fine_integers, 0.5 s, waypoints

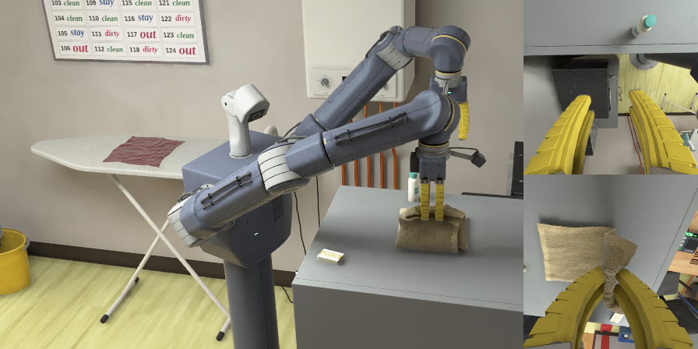R 680 -126 105, 1 0 -100, 42 -91 0, 7. L 545 219 132, 0 1 -100, -90 -43 0, 60. Camera 1333 -1443 946, -58 68 -44, 78 62 -8
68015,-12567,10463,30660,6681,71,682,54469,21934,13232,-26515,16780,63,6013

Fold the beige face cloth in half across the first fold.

66911,-10192,12175,30663,6690,50,509,54469,21948,13230,-26516,16784,50,5911
